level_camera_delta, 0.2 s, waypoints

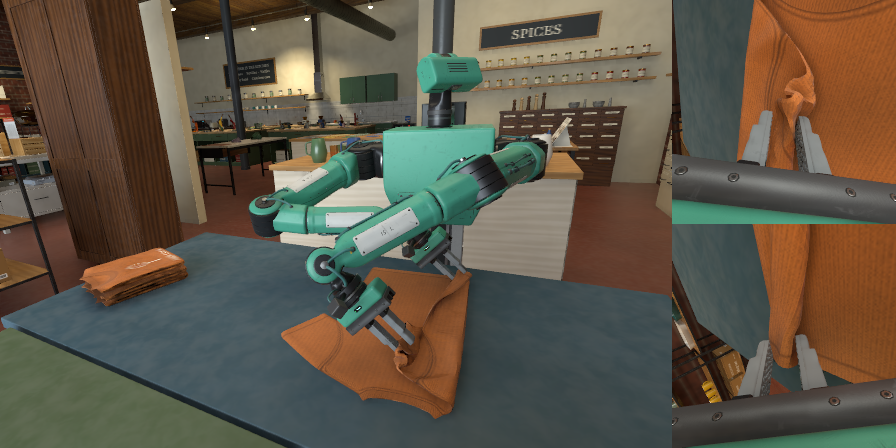R 303 429 868, 69 67 -26, -63 74 24, 24. L 104 427 579, 69 68 -26, -64 73 24, 24. Base. Camera 459, -2 30 95, 100 5 0

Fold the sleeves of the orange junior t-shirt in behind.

R494498502500500500500 L493497502500500500500 B500500500
